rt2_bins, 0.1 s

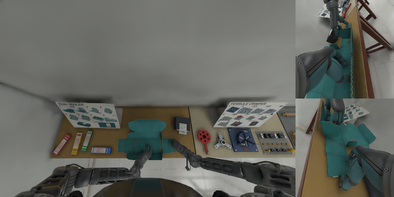R 160 -227 762, 25 1 -97, 55 83 14, 29, tips 14 16 108, 16 75 107, 6 43 74, -10 40 66. L 115 21 778, 39 16 -91, -50 87 -6, 32, tips 14 -23 124, 21 -70 125, 4 -70 125, -12 -70 122. Base. Head 0 69. Camera 216 -1 1695, 36 0 -93, 0 -100 0

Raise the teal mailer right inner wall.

0 128 129 132 134 127 129 220 129 129 127 128 128 128 128 128 128 128 128 128 128 128 128 128 128 128 149 128 128 128 128 128 128 128 128 128 128 128 128 128 128 128 128 128
